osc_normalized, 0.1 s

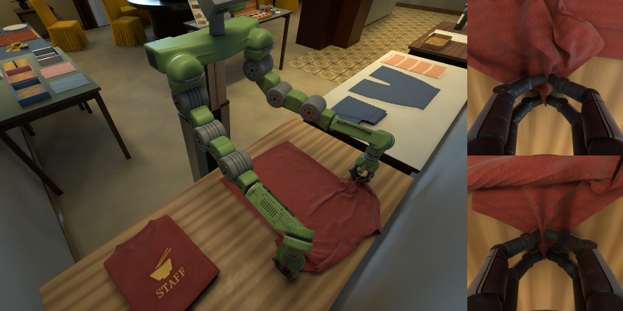R 685 -279 814, 0 0 -100, 100 0 0, 0, tips 18 -10 144, 18 7 143, -18 8 143, -18 -8 143. L 678 311 815, 0 0 -100, -100 0 0, 0, tips 18 9 144, 18 -7 143, -18 -8 144, -18 8 144. Base. Camera 771 -603 1694, -52 47 -71, 69 73 -2

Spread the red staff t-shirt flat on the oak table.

[0.000, 0.000, 0.000, 0.000, 0.000, 0.000, 1.00, 0.000, 0.000, 0.000, 0.000, 0.000, 0.000, 0.000, 0.000, 0.000, 0.000, 0.000, 0.000, 0.000, 0.000, 0.000, 0.000, 0.000, 0.000, 1.00, 0.000, 0.000, 0.000, 0.000, 0.000, 0.000, 0.000, 0.000, 0.000, 0.000, 0.000, 0.000, 0.000, 0.000, 0.000]
